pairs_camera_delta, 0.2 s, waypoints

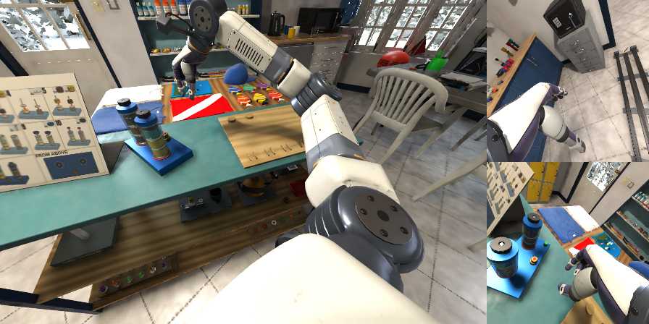R -183 -222 526, -9 79 61, -75 -46 48, 17, tips 14 24 125, 15 70 126, 6 44 74, -10 40 66, -22 39 60. L -554 559 -242, 0 72 69, 62 -55 57, 96, tips 15 12 123, 21 -106 124, 4 -106 125, -13 -107 122, -28 -104 102. Base. Head -45 44. Camera 401, 0 -72 -69

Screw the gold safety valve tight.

R: position x=+39 y=-35 z=-17 rotation rx=-0.5 ry=-2.9 rz=-2.1 thumb thumb_x=+0 thumb_y=+0 thumb_z=+0 index index_x=+0 index_y=+0 index_z=+0 middle middle_x=+0 middle_y=+0 middle_z=+0 ring ring_x=+0 ring_y=+0 ring_z=+0 little little_x=+0 little_y=+0 little_z=+0 | L: position x=+0 y=+0 z=+0 | base forward=+0 left=+0 turn_left=+0.0 | head pan=+0.2 tilt=+0.0
